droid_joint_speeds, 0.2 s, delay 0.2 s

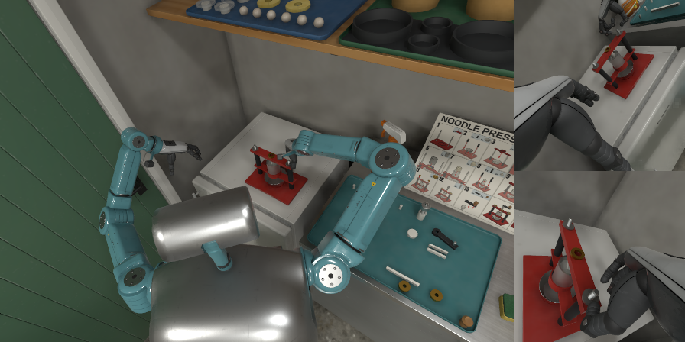R joints -41 136 47 107 84 -41 64, 563 -197 127, -1 16 -99, 100 9 1, 22, tips 16 21 106, 17 72 108, 6 43 74. L joints 84 36 -37 87 84 -97 -16, 552 198 201, 0 0 -100, -50 86 0, 96, tips 15 12 123, 21 -106 124, 4 -106 125. Torso joints 271. Base. Camera -199 -162 986, 65 8 -76, -5 -99 -15

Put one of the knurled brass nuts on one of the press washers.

[0.01, 0.00, 0.00, 0.00, 0.02, -0.01, -0.01, 0.77, 0.000, 0.000, 0.000, 0.000, 0.000, 0.000, 0.000, 0.000, 0.000, 0.00, 0.00, 0.00, 0.00, 0.00, 0.00, 0.00, 0.00, 0.000, 0.000, 0.000, 0.000, 0.000, 0.000, 0.000, 0.000, 0.000, 0.000, 0.000, 0.000, 0.00]
